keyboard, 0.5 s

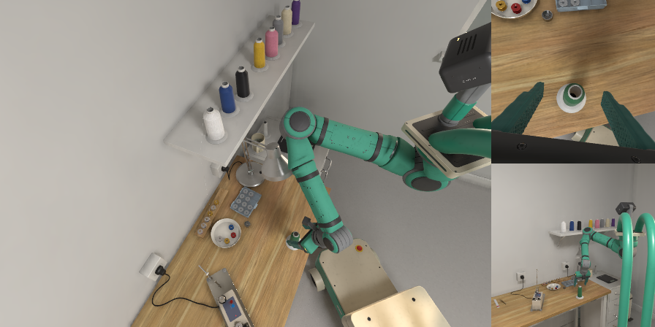R 146 1050 353, -33 88 35, 73 0 68, 91. Camera 1187, -6 82 57, 100 7 0

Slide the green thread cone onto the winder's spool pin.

> a3 f49 w8 e1
